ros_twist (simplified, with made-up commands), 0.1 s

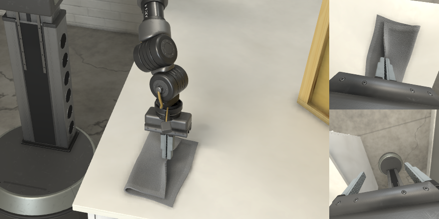R 455 45 1192, 0 0 -100, 0 -100 0, 110. L 573 650 977, 16 6 -99, -10 -99 -7, 2. Camera 1581 808 1986, -75 -13 -64, -20 98 4

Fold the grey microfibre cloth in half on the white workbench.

right_twist: {linear: {x: 0.000, y: 0.000, z: 0.000}, angular: {x: 0.00, y: 0.00, z: 0.00}}
right_gripper: {position: 0.110}
left_twist: {linear: {x: 0.009, y: 0.131, z: -0.061}, angular: {x: 0.49, y: -0.35, z: -0.05}}
left_gripper: {position: 0.000}
